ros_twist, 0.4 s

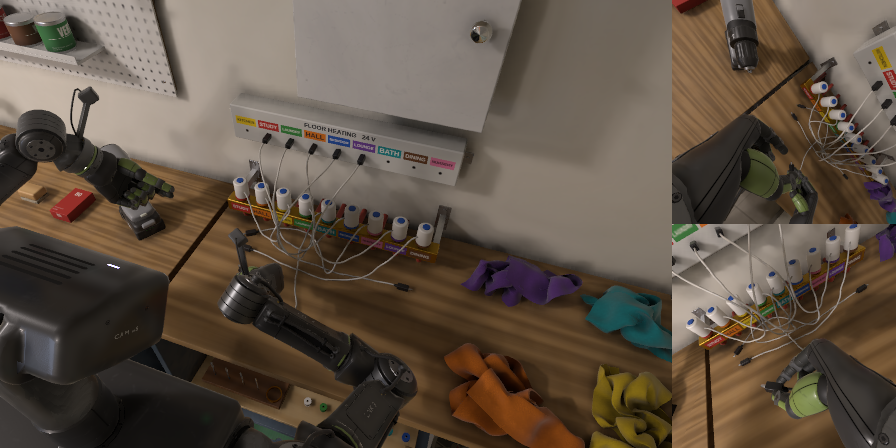R 429 62 118, 29 72 -63, 74 -58 -33, 1, tips 15 34 124, 17 55 126, 6 45 63, -10 41 57, -22 42 51. L 441 218 298, 24 -86 -44, -36 -50 78, 16, tips 15 -25 124, 15 -68 126, 6 -44 74, -10 -40 66, -21 -39 59. Base. Camera -59 -299 875, 66 22 -72, 33 -94 1

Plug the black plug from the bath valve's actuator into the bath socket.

right_twist: {linear: {x: 0.021, y: -0.217, z: 0.150}, angular: {x: 0.49, y: 0.54, z: -0.52}}
right_gripper: {position: 0.001}
right_thumb: {thumb_x: 0.000, thumb_y: 0.000, thumb_z: 0.000}
right_index: {index_x: 0.000, index_y: 0.000, index_z: 0.000}
right_middle: {middle_x: 0.000, middle_y: 0.000, middle_z: 0.000}
right_ring: {ring_x: 0.000, ring_y: 0.003, ring_z: -0.001}
right_little: {little_x: 0.000, little_y: 0.000, little_z: 0.000}
left_twist: {linear: {x: 0.000, y: 0.000, z: 0.000}, angular: {x: 0.00, y: 0.00, z: 0.00}}
left_gripper: {position: 0.016}
left_thumb: {thumb_x: 0.000, thumb_y: 0.000, thumb_z: 0.000}
left_index: {index_x: 0.000, index_y: 0.000, index_z: 0.000}
left_middle: {middle_x: 0.000, middle_y: 0.000, middle_z: 0.000}
left_ring: {ring_x: 0.000, ring_y: 0.000, ring_z: 0.000}
left_little: {little_x: 0.000, little_y: 0.000, little_z: 0.000}
cmd_vel: {linear: {x: 0.000, y: 0.000}, angular: {z: 0.000}}
